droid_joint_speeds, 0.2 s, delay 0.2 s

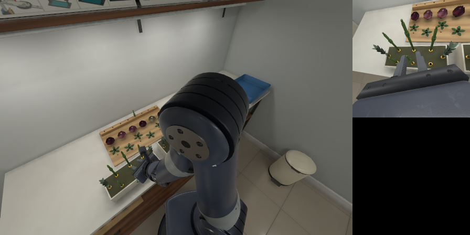R joints -52 24 135 0 -29 0, 298 302 180, 47 60 -64, 79 -62 0, 27. Torso joints 548. Base. Camera 20 145 774, 69 -8 -72, -11 -99 0

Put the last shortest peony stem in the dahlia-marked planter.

[0.33, 0.16, -0.55, -0.10, 0.40, 0.07, 0.76, 0.000, 0.000, 0.000, 0.00]
